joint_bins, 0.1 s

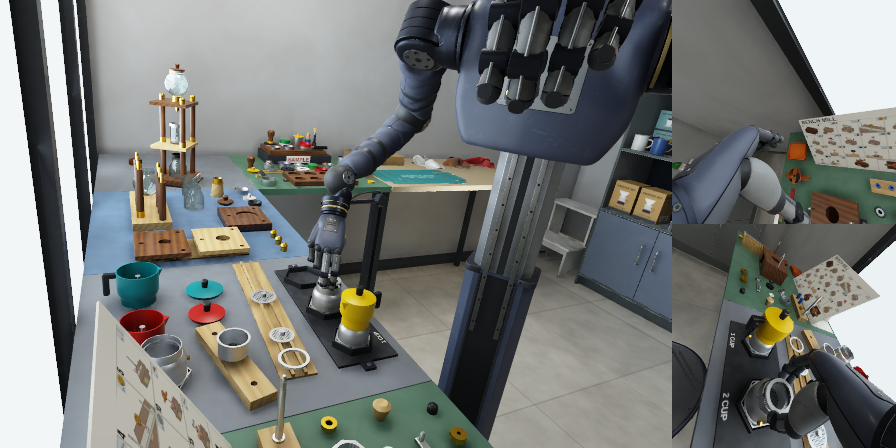R joints -59 15 20 121 59 -37 -52, 170 -318 85, 1 0 -100, 92 38 0, 45, tips 15 17 124, 23 77 125, 6 77 125, -10 42 59, -22 40 54. L joints 88 16 -63 84 51 -97 55, 630 39 536, 0 0 -100, -100 0 0, 96, tips 15 12 123, 21 -106 124, 4 -106 125, -13 -107 122, -28 -104 102. Torso joints 900. Base. Camera 949 86 538, -83 -43 -35, -50 86 11

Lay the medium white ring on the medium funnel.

128 128 128 128 128 128 128 82 128 126 128 128 129 128 128 128 128 128 128 128 128 128 128 128 128 128 128 128 128 128 255 128 128 128 128 128 128 128 128 128 128 128 128 128 128 128 128 128 128 128
